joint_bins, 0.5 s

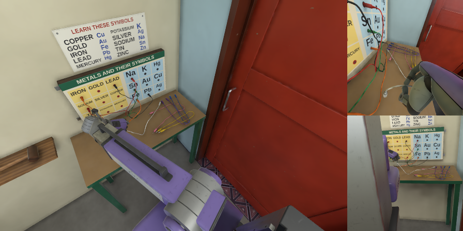R joints -9 83 61 -42 -86 135, 630 -52 129, 40 -13 -91, -39 -92 -4, 0, tips 18 39 103, 20 52 102, 7 33 70, -8 29 64, -17 31 56. Torso joints 656. Base. Camera 13 117 855, 48 -46 -74, -69 -72 0

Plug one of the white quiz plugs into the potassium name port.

120 106 127 130 131 158 0 128 128 128 128 128 128 128 128 128 128 128 128 128 128 128 128 128 128 128
